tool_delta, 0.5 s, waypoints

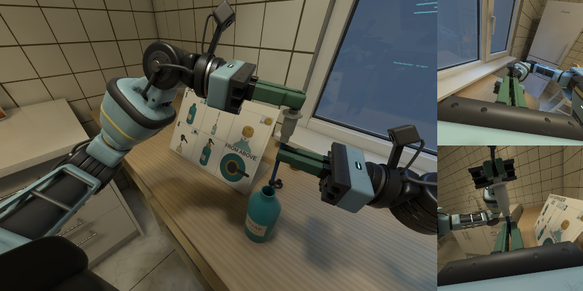R 124 195 236, -88 -6 48, 48 0 88, 6. L 115 90 239, 94 14 -31, -31 1 -95, 6. Base. Camera 472, 0 60 80, 100 0 0

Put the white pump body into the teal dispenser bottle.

R500500500500499500494 L489500502500501499494 B500500500
